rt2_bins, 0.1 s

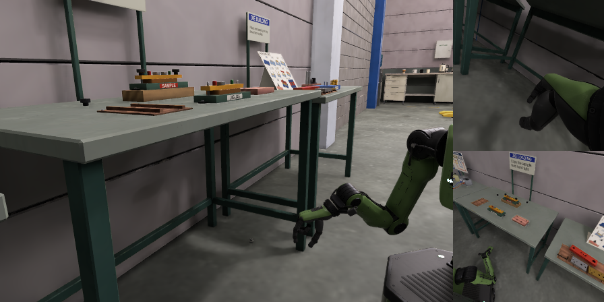R 479 -237 377, 30 6 -95, 89 -38 26, 22, tips 15 22 124, 15 73 126, 6 44 74, -10 40 66. Base. Camera 968 636 944, -24 -94 -24, -97 25 -2

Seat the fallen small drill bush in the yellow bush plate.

0 128 128 120 128 128 128 198 128 128 128 128 128 128 128 128 128 128 128 128 128 128 128
